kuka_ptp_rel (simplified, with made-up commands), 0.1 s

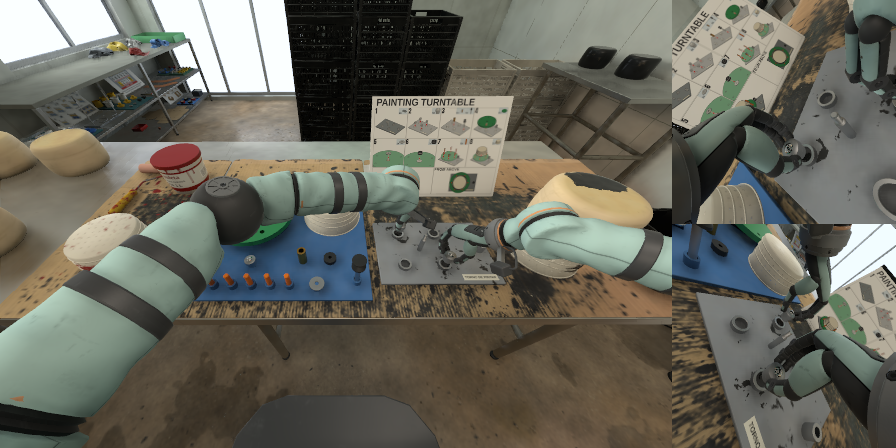R joints 45 88 -48 124 81 -52 40, 451 -276 920, 0 0 -100, 87 50 0, 21, tips 14 22 104, 20 56 105, 5 55 105. L joints 98 7 -84 61 79 -63 73, 550 -176 920, 0 0 -100, -87 50 0, 21, tips 13 -22 104, 20 -56 105, 5 -56 105. Torso joints 239. Base. Head 0 40. Camera 146 -3 1363, 67 0 -74, 0 -100 0

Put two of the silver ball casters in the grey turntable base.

R: PTP_REL {A1 -0.07, A2 -0.26, A3 -0.08, A4 -0.22, A5 -0.21, A6 0.03, A7 -0.06}
R: GRIP(6.0)
L: PTP_REL {A1 -0.18, A2 -0.02, A3 -0.06, A4 -0.08, A5 -0.17, A6 0.16, A7 -0.08}
L: GRIP(6.5)
